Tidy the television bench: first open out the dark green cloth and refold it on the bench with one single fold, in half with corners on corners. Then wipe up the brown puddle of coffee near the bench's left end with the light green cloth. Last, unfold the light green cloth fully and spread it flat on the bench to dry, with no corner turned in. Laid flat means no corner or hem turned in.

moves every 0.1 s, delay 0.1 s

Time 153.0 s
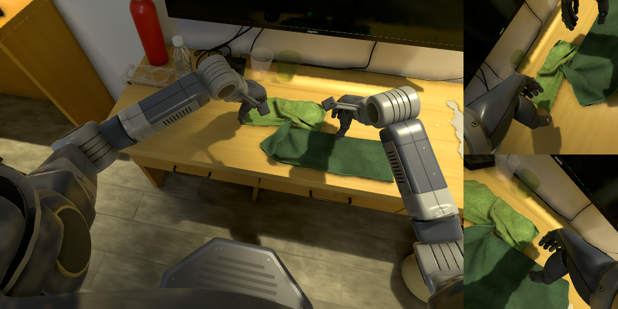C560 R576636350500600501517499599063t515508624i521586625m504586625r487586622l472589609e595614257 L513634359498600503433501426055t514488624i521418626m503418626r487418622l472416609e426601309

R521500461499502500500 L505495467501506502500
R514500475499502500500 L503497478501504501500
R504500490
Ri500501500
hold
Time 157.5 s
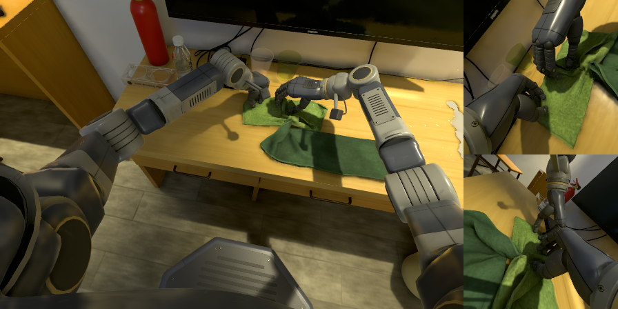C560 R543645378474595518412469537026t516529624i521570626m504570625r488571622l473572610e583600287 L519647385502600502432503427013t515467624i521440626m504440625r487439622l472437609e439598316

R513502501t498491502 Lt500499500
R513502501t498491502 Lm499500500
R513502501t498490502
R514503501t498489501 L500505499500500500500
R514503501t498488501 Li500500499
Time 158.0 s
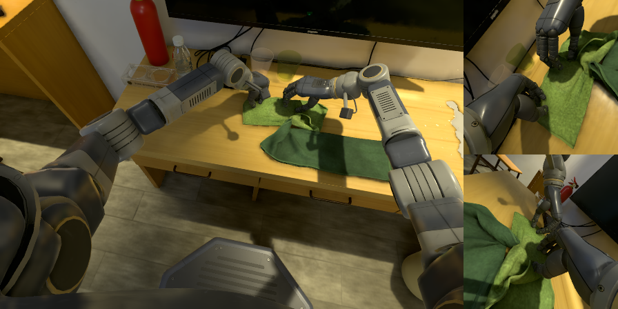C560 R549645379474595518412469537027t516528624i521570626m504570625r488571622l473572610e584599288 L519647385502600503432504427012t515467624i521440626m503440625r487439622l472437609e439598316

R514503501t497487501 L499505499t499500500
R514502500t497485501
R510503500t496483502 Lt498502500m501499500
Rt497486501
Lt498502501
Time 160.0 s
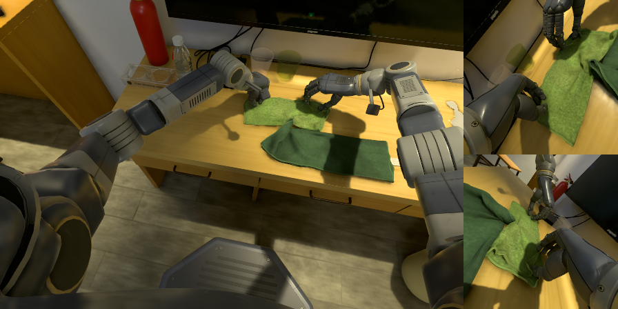C560 R566645382474595518412469537035t514520625i521570626m504570625r488571622l473572610e583585296 L519647385503600503432504427007t516463623i521441625m504441625r487446622l472443609e439599316

Rt500494501
Rt500494500 Lt499503501
R500502497500500499500t500495500
R499501496498499493500
R498500495497496487500t501496500 Lm500500501
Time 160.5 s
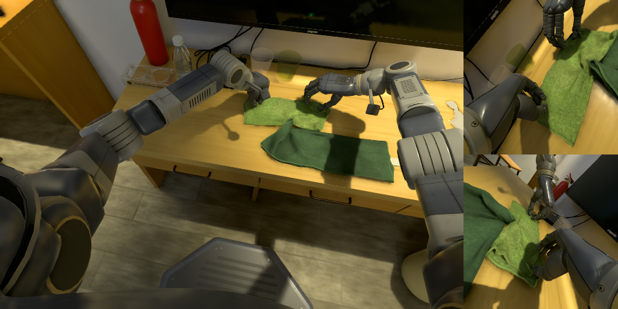C560 R566645382476596517411471537034t514521625i521570626m504570625r488571622l473572610e583586296 L519647385503600503432504427007t516463623i521441625m504441625r487446622l472444609e439599315

R496501495497494484500t501497500
R497503494498494484500t501500500 Lt499502501
R500504494498497487500t501506499i500497499r500494500l500494500e505499497 Lr500501500
R505503495499500491500t501512498i500495499m500498499
R510502496499505496500t501516497i500492499m500496499 Lm500501500l500501500
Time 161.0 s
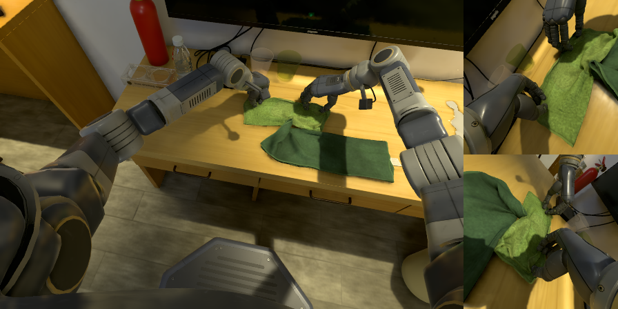C560 R567647379501599512405498530034t515521624i521569625m504570625r488568622l472569610e586588293 L519647385503600503432504427006t516463624i521441625m504442625r487446622l472444609e438599315

R515502497500509499500r500498500 Lt499502500i500501500
R518502497500511499500t500505499m500496500r500498500l500498500
R519502497500511499500t500499501m500497500r500497500l500497500
R521503498499511500500t500496501i499493498r500497500l500497500 Lt499501501
R522503498499511500500t500496501i499490498r500497500l500497500
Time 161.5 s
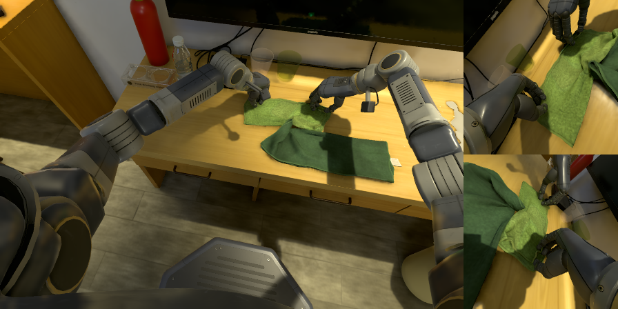C560 R574647378505599511411499545022t516533623i522574627m504566625r488563622l472564610e592591288 L520647385503600503432504427007t516463623i521440626m504442625r487446622l472445609e439599315

R522503498499512499500t500496501
R523503499499512499500i498485498 Lr500501500
R523503499499512499500t500497501
R521501499499511499500t500495501i498495499m500505501r500509500l500510500 L496503500
R515494499500507500500i499497499 L496494500t498503501r500498500l500498500
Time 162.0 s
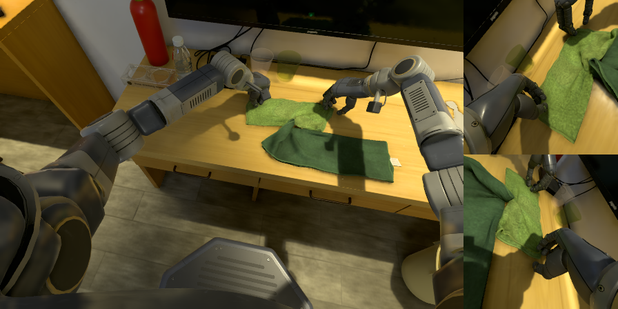C560 R584647378506599508423499564027t515527624i522571626m504567625r488563622l472565610e596593283 L520647384503600503432504427005t517461624i521441626m504442625r487447622l472445609e439599316

R508486499501503501500r500508500 L496485500t498505501i500499500m500498500r500494500l500494500
R497482499502498502500m500501500 L499481502500496501500t499508500i500495500m500494500r501493499l500492500e499490507
R490483499502495502500i500501500 L500483504501491501500t500504500i500498500m500497500r500493500l500493500
R483487499501492503500e498494505 L501488507502487502500t500507500i500494500m500493500r500491500l500492500
R477490499501490503500e496493507 L502492510502484502500t500503500i500497500m500497500r500494500l500495500
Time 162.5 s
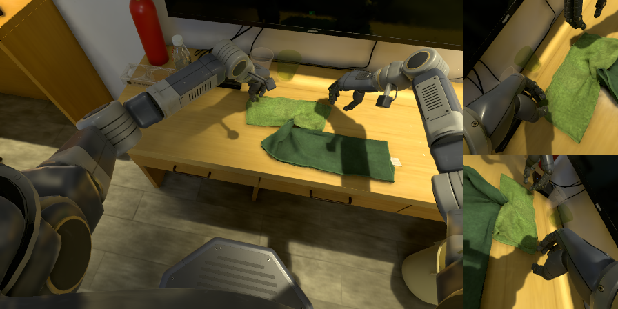C560 R583640377502599511422495562030t515524625i521569625m504570625r488570622l472572610e598593282 L519640386501600503439503421015t515468624i521438626m504438625r487439622l472436609e438595317

R476492498501489503500 L503494511502483502500t500507500i500493500m500493500r500492500l500492500
R477493498501490503500 L503495510502484501500
R485495498500494501500 L501496505502490501500
L500498501
hold
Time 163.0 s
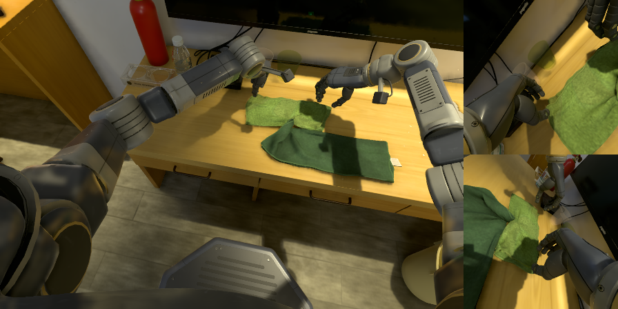C560 R573637377497599511413492549031t515524625i521570625m504570625r488570622l472572610e596591284 L519638391497600506461504408030t515476625i521431626m504430625r487430622l472427609e445593320

L500499499500500500500
hold
R499499500500502500500 Lt500501500i500499500m500499500
R499500502499513501500 L500500499
R500501503498525501500m500499500r500499500 L501500500500499499500t500501500i500499500r500499500l500499500
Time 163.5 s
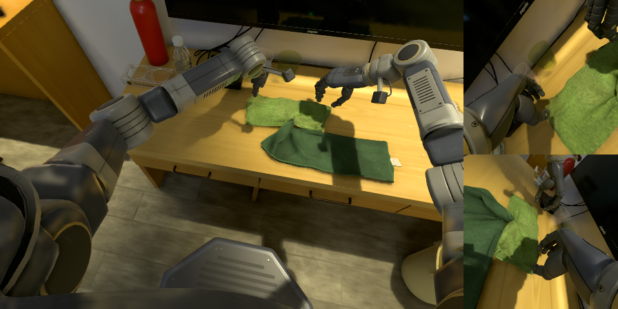C560 R573637377497599511418492556031t515524625i521570625m504570625r488570622l472572610e596592283 L520638391497600506461504408032t515477624i521430626m504429625r487429622l472427609e445592320

R500501504498530501500
R499501505498530501500t500501500i500499500 L501500499500499500500t500502500i500499500m500499500r500498500l500498500
R499501505498530501500e504504494 L500501499499499500500r500499500
R499501505497531500500l500499500e502501497 L500501500499499499500i500498500m500498500r500499500
R499500505497531501500 L501500500m500499500
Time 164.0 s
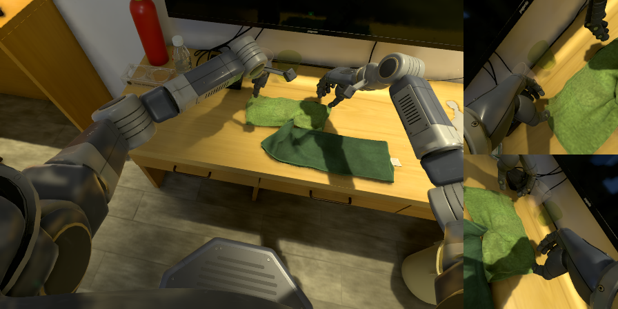C560 R573638380501600507456494590029t515525625i521569625m504569625r488570622l472572610e598596278 L520638391497600505462504407035t515478624i521429626m504428625r487428622l472425609e446592320

R499501505498530501500m500499500r500499500 L501501499500499500500t501501500m500499500r500499500l500499500
R500505504498528501500 L500504499500498500500
R499509503498523501500 L500509499t500501500
R499514502499513500500 L501514499
R500518500 L500517499
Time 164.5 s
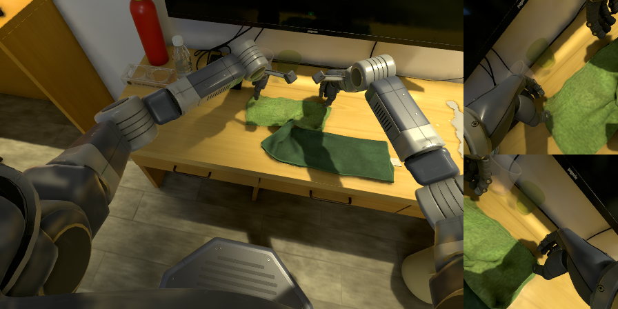C560 R573641382501600502504498600029t515525625i521569625m504568625r488569622l472571610e595598280 L521641391498600505464504407037t515479624i521427626m504427625r487427622l472425609e447593319

R500518499500501500500 L500517499
R500514499t500504500i500496500m500496500r500495500l500495500 L500514499t500495500i500505500m500504500r500505500l501504500
R499507499t500505500i500495500m500495500r500494500 L499508500i500506500m500505500l501505500
R500505499t500505500i500495500m500495500r500494500l500494499 Lt501494500i500506500m500505500r500505500l500505500
R500505500t500506500i500495500m500495500r500494500l500494499 Lt501499500i500506500m500505500r500505500l500505500
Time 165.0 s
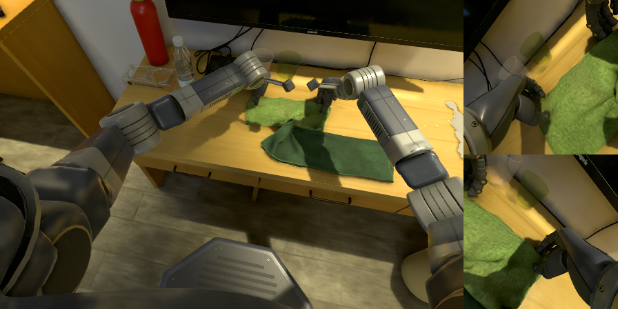C560 R573647383501600502506498600022t515527625i521565625m504564625r488564622l472566610e593601280 L521647391498600505464504407032t514479625i521432626m504431625r487431622l473429609e448596319

Ri500495500m500495500r500494500l500494500 Li500506500m500505500r500505500l500505500
Rt500506500i500495500m500495500r500494500 Li500506500m500505500r500505500l500505500
Rt501501500i500494500m500494500r500494499l501495500 L499506500500500500500i500507500m500505500r500505500l500505500
Ri500494500m500494500r500494499l501494500 Li500507500m500505500r500505500l500505500
Ri500494499m500494499r500495500l500495500 Li500507500m500505500r500506500l500505500
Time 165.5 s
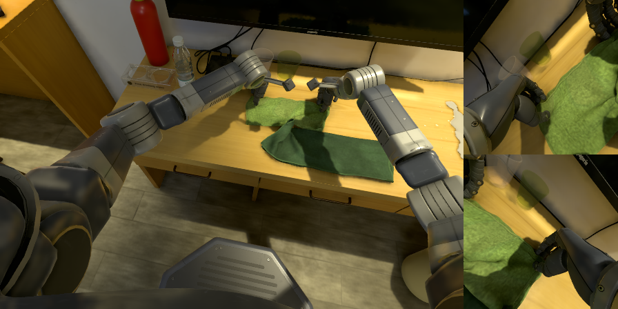C560 R573647383501600502506498600012t515530625i521557626m504556626r488554622l472558609e593600280 L522647391498600504464503407024t514480625i521442626m504439626r487439622l472437609e449596319

Ri500494499m500494499r500496500l500495500 Li500507499m500506500r500506500l500505500
Ri500495500m500494500r500495500l500495500 Li500508499m500506500r500506500l500505500
Ri500496500m500495500l500495500 Li500507499m500506500r500506500l500506500
Ri500495499m500496500 Lm500506500r500506500l500506500
Rt501517496i499493497m500497498 Lm500506499r500506500l500506500
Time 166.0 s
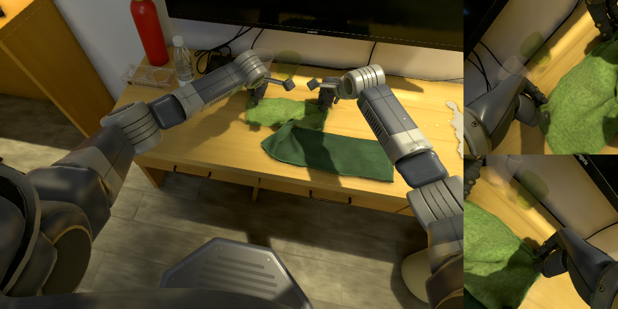C560 R573647383501600502506498600005t515529625i521550626m504549626r488547622l472550609e593600280 L522647391498600504464503407015t514480625i521451625m504448626r487448622l472445609e449595319

Rt503529490i499488495m501494496 Lt501489499i499503499m500502499l501505500
R500505499t504537484i498484492m501492495 Lt503476495i499508496m500504497
Lt504464489i498514493m501507496
Rm500491495 Lt505464487i498513493m501508496
Lt504468487
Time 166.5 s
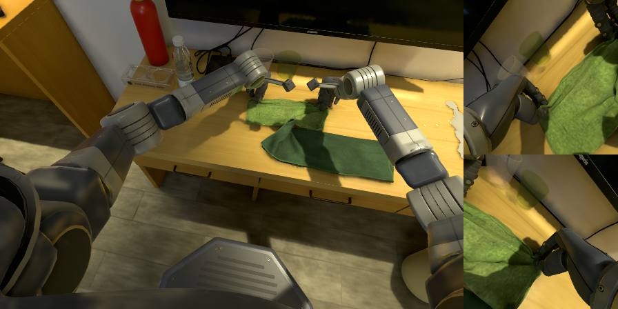C560 R573647383501600502506498600000t515535624i522548625m504548625r488547621l472549609e593600280 L522647391498600504464503407001t514471624i521456623m505454624r487453622l473451610e449596319

Rt504533485i497482492m502491496 Lt504468487m500508497
hold
Rt504534485i497481491
Rm498491495
hold
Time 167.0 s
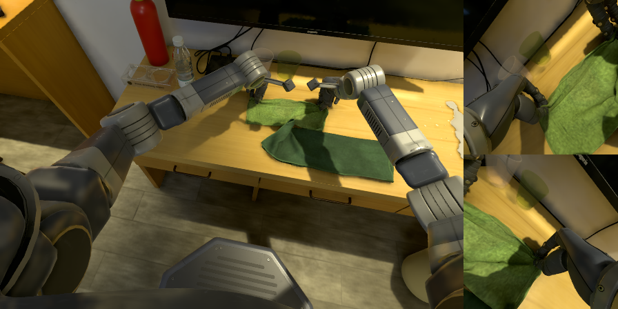C560 R573647383502600502506498600000t516535624i522549625m508547625r488547621l472549609e593600280 L522647391498600504464503407000t514470624i521456624m507455624r487453622l473451609e449596319

hold
Rt503534484
hold
hold
hold
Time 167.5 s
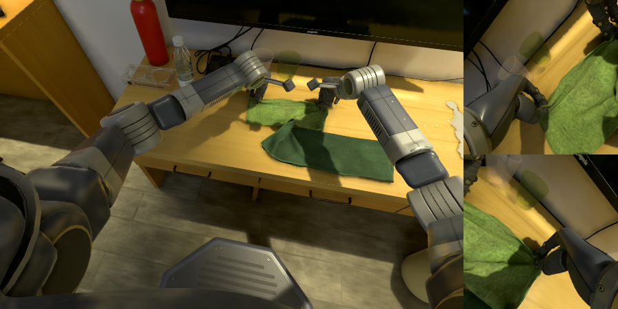C560 R573647383502600502506497600000t516536624i522549625m508547626r488547621l472549609e593600280 L522647391498600504464503407000t514470624i521456624m507455624r487453622l473451609e449596319

hold
hold
hold
R499496494e505499497 L498496497
R498488490e508498495 L497487494e492497502
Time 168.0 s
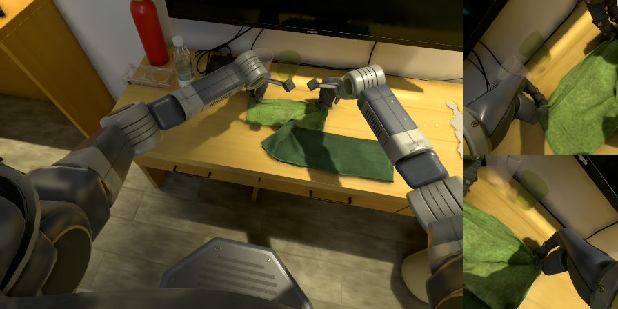C560 R573647383502600502506498600000t516536624i522549625m508547626r488547621l472549609e593600280 L522647391498600504464503407000t514470624i521455624m507455624r487453622l473451609e449596319

R497481489500500501500 L498481493t504468487i498515492e492495503
R496478487 L498478492e493495502
R496479484500501501500 L498479490500502500500e493496501
R495481482500502501500 L498481489500503500500e492497501
R495483479500503500500 L497483488500504500500
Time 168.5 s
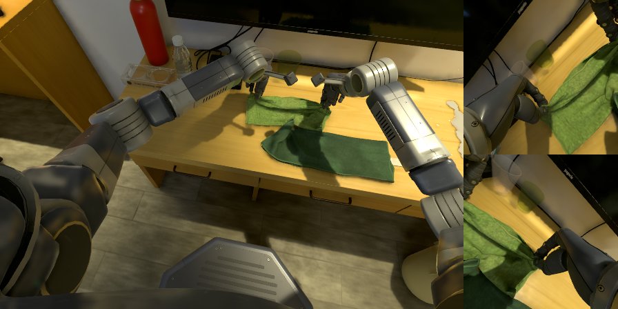C560 R571637375500600502507498600000t516536624i522549625m508547626r488547621l472549609e597600276 L520637386498600505462504407000t514469624i521455624m507454625r487453622l473451609e444594319

R494484477500503500500 L497483488500505500500
R494483477500503500500 L497482488500505500500
R494484478499503500500 L497484489500505500500
R496491486 L498490493
hold
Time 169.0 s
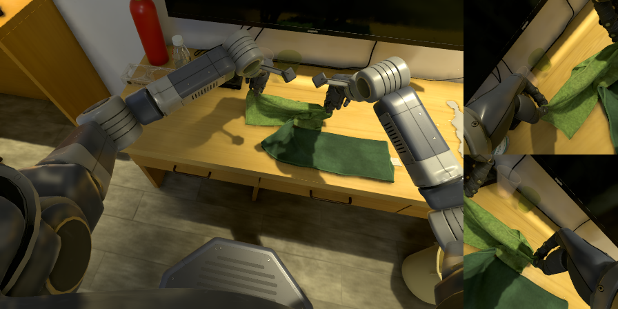C560 R568628363500600502513498599000t516536624i522549625m508547626r488547621l472549609e600603270 L519628380498600505455504411000t514469624i521455624m507454625r487453622l473451609e439593319

R500500500500500500500 L500500499
R500499500
hold
hold
hold
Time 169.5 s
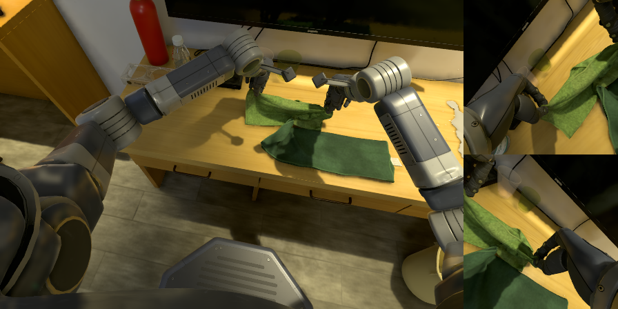C560 R568628363500600502513498599000t516536624i522549625m508547626r488547621l472549609e600603270 L519628380498600505455504411000t514469624i521455624m507454625r487453622l473451609e439593319

R499499500
hold
hold
hold
R494497488500503500500 L502497500500506500500
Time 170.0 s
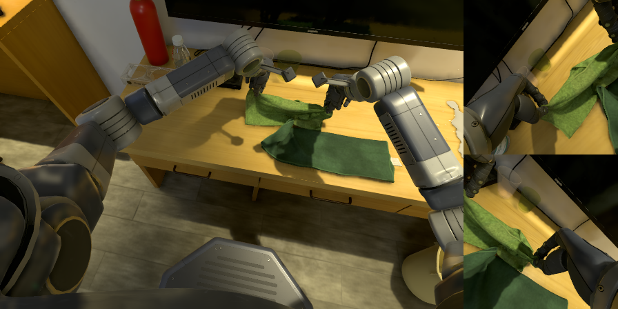C560 R568628363500600502513498599000t516536624i522549625m508547626r488547621l472549609e600603270 L519628380498600505455504411000t514469624i521455624m507454625r487453622l473451609e439593319

R489494477500505500500e500505492 L505494501501511500500
R488493473499506500500e500505492 L505492501502512500500
R488494474499506500500e498506494 L505493501502513501500
R487494474499506500500e497506495 L505494501501513501500
R487494475499506500500e496505497 L507493501501513500500
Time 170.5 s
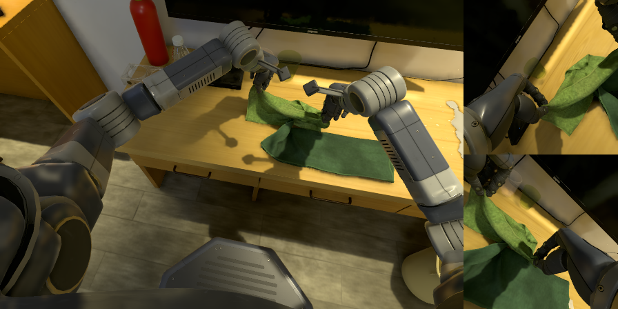C560 R562626351500600501522499598000t516536624i522549625m508547626r488547621l472549609e599606266 L522626381498600507437505422000t515469624i521455624m507454625r487453622l473451609e438591320

R484495477499507500500e494505501 L510494503502514500500
R481496480499507500500e492504505 L513496504502515500500
R477497483499508500500e490503510 L516497505503515500500
R475497484500508500500 L519497506503515500500
R474498486500508500500 L520498505503516501500
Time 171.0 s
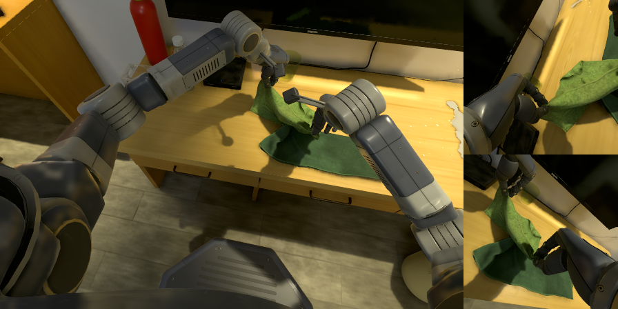C560 R552624340500600500536500593000t516536624i522549625m508547626r488547621l472549609e595608267 L529624383500599511418507443000t515469624i521455624m507454625r487453622l473451609e441587322

R474499488499508500500 L520497505503516501500
R473499492499508500500 L521499502503515500500
R472499497500508500500 L521499498503514500500
R472500502500508500500 L521500496503513500500
R471500504500507500500e478493523 L522500495503513499500
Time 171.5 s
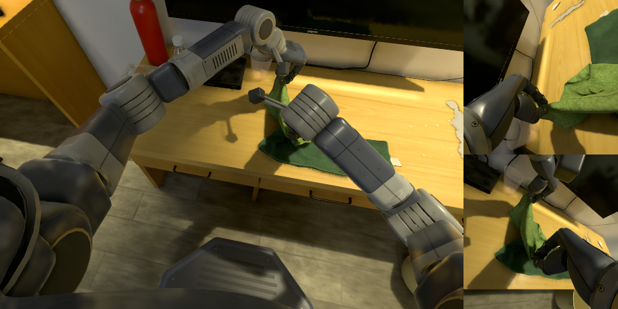C560 R537623336500600500550500587000t516536624i522549625m508547626r488547621l472549609e585609277 L541623385503599516405508469000t515469624i521454624m507454625r487453622l473451609e452584324

R471500505500507500500e477492522 L523500494502513499500
R473500504500507500500e476494518 L521500494502512500500
R483500502500505500500 L513499496502508500500
hold
hold
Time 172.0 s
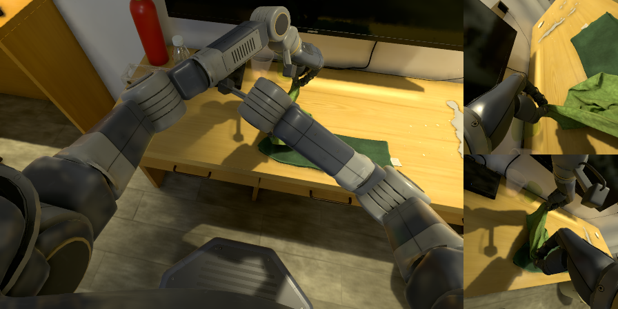C560 R525623338500600500560500580000t516536624i522550626m508547626r488547621l472549609e573606287 L551623383507598518401509488000t515469624i521454624m507454625r487453622l473451609e463582323

hold
hold
R493505500500500500500 L490504503
R487510502500501500500 L481509506
R484512503500502500500 L476512507
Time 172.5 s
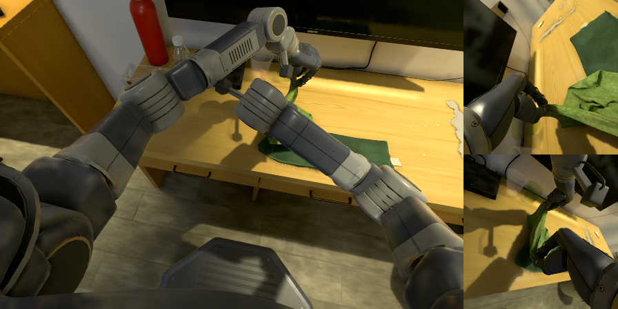C560 R523625339500600500561500579000t516536624i522550626m508547626r488547621l472549609e572606287 L548625384507598518401509488000t515469624i521454624m507454625r487453622l473451609e462582323

R485512503500502501500 L477512506e486505501
R487513503500502501500 L479512506e487505499
R488513502500502500500 L481513505
R489514501 L483514504
R491514501500501500500 L484514503
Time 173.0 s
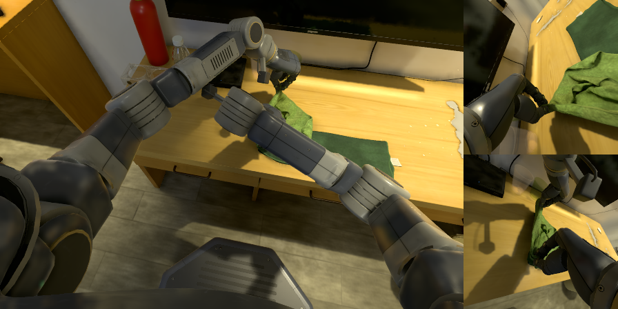C560 R516632341500600500564500577000t516536624i522550625m508547626r488547621l472549609e566607288 L537632387507598518401509488000t515469624i521454624m507454625r487453622l473451609e454587322

R492514501500502500500 L485514503
R492514501 L486514503
R493514500 L488514502500500501500
R494514500 L491514501
R496514500e499502499 L492514501500500501500
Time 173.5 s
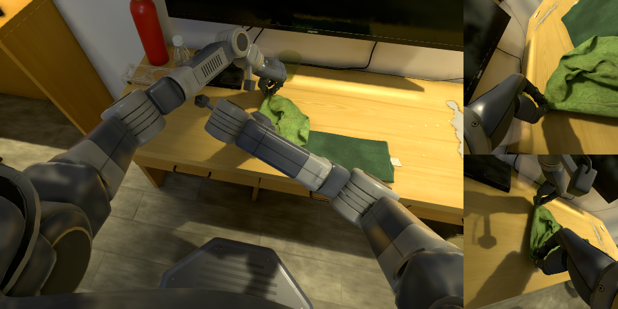C560 R512640341500600500566500576000t516536624i522550625m508547626r488547621l472549609e562609287 L530640389506598518401509488000t515469624i521454624m507454625r487453622l473451609e451591321

R497513500e499501499 L493513501500500502500
R498508500 L496507501
L499502499
hold
L500499499
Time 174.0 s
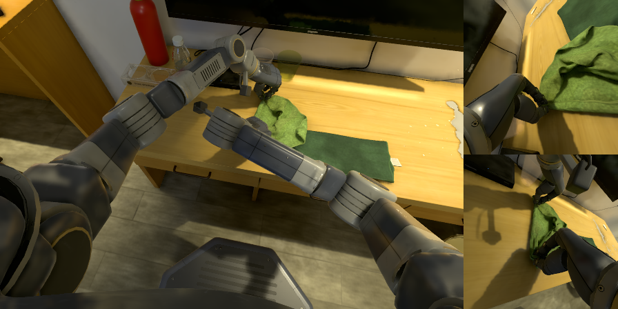C560 R510645342500600500565500576000t516536624i522550625m508547626r488547621l472549609e561609286 L528645390505598518401507488000t515469624i521454624m507454625r487453622l473451609e451592320

hold
R498500500 L497499500
R493500501 L493499501
R489500502 L491499502
R488501502 L490500502
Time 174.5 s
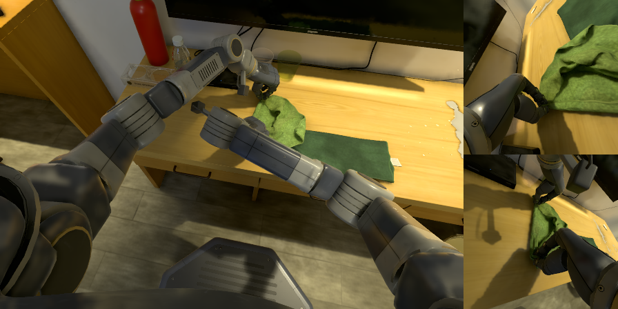C560 R508645342500600500566500576000t516536624i522550625m508547626r488547621l472549609e560609287 L526645390505598518401507488000t515469624i521454624m507454625r487453622l473451609e450592320

R492501502t502529487i498484492m497493495r500502500l500502500 L492500501
Rt500514495i499497498m497502498r500507500l499508501
R499499500t499498499i500510500m498512500r499519502l499515501
R500499499t499492500i501513500m500516501r500513501l500515500
Rt499489501i500514500m500514500r500507499l501509499
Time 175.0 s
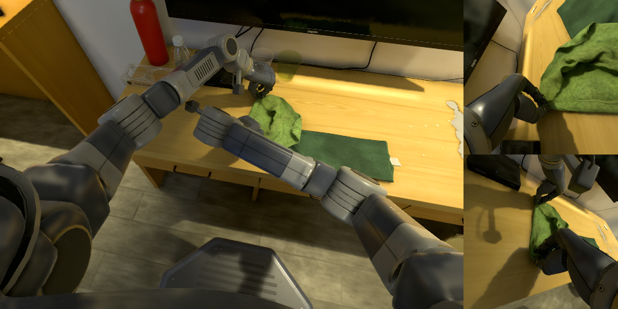C560 R505646343500600500566500576003t516537623i521556626m504555625r487560623l471560610e557608288 L523645391505598518401507488000t515469624i521454624m507454625r487453622l473451609e449593320

Rt499493501i500507500m500507500r500503499l501505499
Ri500501500m500502500
hold
R496500498
R490500495
